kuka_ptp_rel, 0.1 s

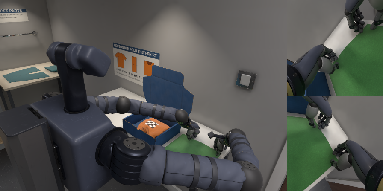R joints 75 53 -89 75 100 -40 -17, 642 -291 834, -1 8 -100, 84 55 4, 18, tips 16 32 123, 21 66 125, 4 66 125, -13 64 122, -28 65 110. L joints 73 -9 -86 54 36 -66 55, 647 -132 834, 7 11 -99, -97 26 -4, 11, tips 16 -38 122, 20 -63 124, 4 -65 124, -12 -63 122, -28 -65 109. Torso joints 647. Base. Camera -213 -516 1549, 67 59 -44, 67 -75 1

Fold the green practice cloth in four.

R: GRIP(8.1)
R: SET_thumb({thumb_x 0.7, thumb_y 10.9, thumb_z -3.3})
R: SET_index({index_x -0.5, index_y -6.1, index_z -1.5})
R: SET_middle({middle_x 0.0, middle_y -3.5, middle_z -0.8})
L: PTP_REL {A1 -0.04, A2 -0.07, A3 -0.01, A4 -0.13, A5 -0.02, A6 0.07, A7 -0.02}
L: GRIP(0.0)
L: SET_ring({ring_x 0.0, ring_y 1.6, ring_z 0.0})
L: SET_little({little_x 0.0, little_y 1.1, little_z 0.0})
